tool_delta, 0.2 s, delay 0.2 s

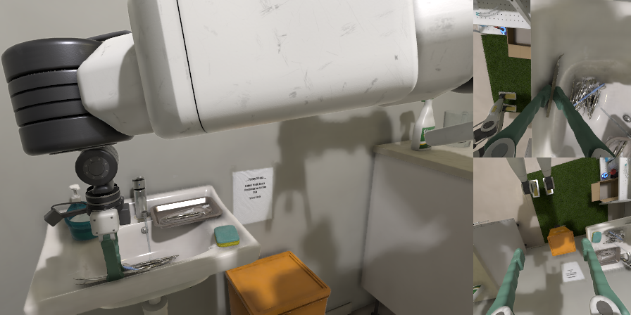R 301 27 663, -1 100 -1, -94 -1 -33, 124. L -272 416 558, 0 100 1, -31 -1 95, 5. Camera 1236, -1 28 96, 100 2 0

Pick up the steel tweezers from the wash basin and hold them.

R478511532487512521449 L491504443501496499496
